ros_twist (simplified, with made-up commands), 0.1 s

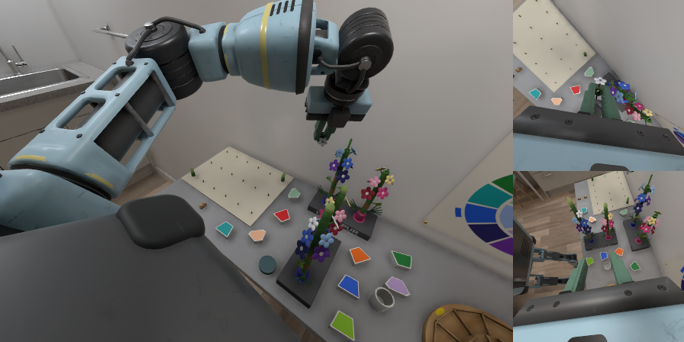R 463 -91 329, -9 67 -74, 99 12 0, 42. L 579 230 272, 26 24 -93, 67 -74 0, 13. Base. Head 44 42. Camera 177 58 522, 53 52 -67, 70 -71 0

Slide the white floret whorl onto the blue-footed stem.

right_twist: {linear: {x: 0.000, y: 0.000, z: 0.000}, angular: {x: 0.00, y: 0.00, z: 0.00}}
right_gripper: {position: 0.042}
left_twist: {linear: {x: 0.029, y: -0.123, z: 0.097}, angular: {x: 0.00, y: -0.03, z: 0.39}}
left_gripper: {position: 0.000}
cmd_vel: {linear: {x: 0.000, y: 0.000}, angular: {z: 0.00}}
head: {pan: 0.00, tilt: 0.00}
